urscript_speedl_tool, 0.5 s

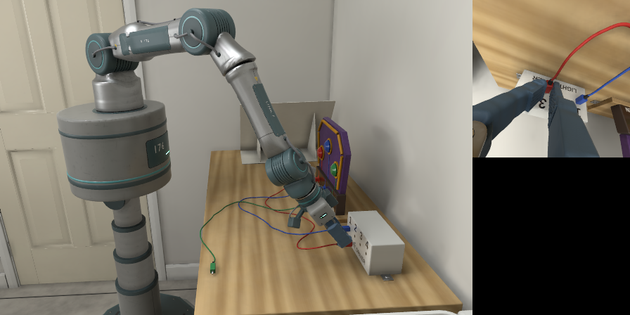R 252 499 800, 59 81 4, -8 0 100, 10. Base. Camera 562, -1 32 95, 100 3 0

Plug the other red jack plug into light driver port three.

speedl(in_tool([-0.003, 0.000, 0.013, 0.00, -0.02, -0.02]), a=5)
rq_move(255)
set_base([0.000, 0.000, 0.000])
